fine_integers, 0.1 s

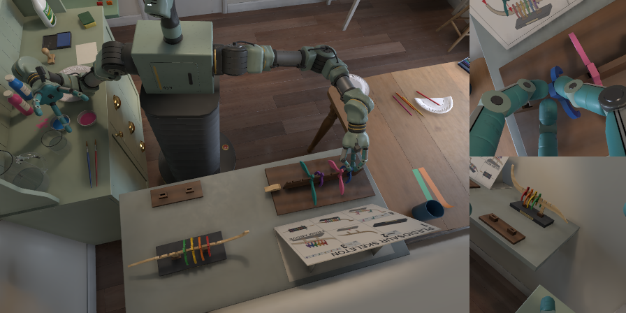R 266 -360 261, 74 67 -7, 65 -74 -18, 142, tips 0 -82 147, 71 41 147, -71 41 147. L 412 674 107, 65 11 -75, 17 -99 0, 11, tips 0 16 147, 6 -4 147, -14 -8 146. Base. Camera 796 158 1017, -43 6 -90, 3 100 5
26604,-36030,26069,-18681,-5264,-16204,14210,0,-8181,14668,7070,4080,14674,-7070,4080,14674,41157,67360,10655,-28726,-2481,-10796,1051,0,1591,14683,644,-410,14721,-1429,-765,14633,0,0,0

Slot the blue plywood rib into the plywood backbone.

26625,-36022,26058,-18681,-5264,-16203,14210,0,-8180,14669,7068,4079,14675,-7068,4079,14675,41153,67350,10662,-28726,-2479,-10801,0,0,392,14083,-556,290,13821,-129,-65,13933,1,-14,-2
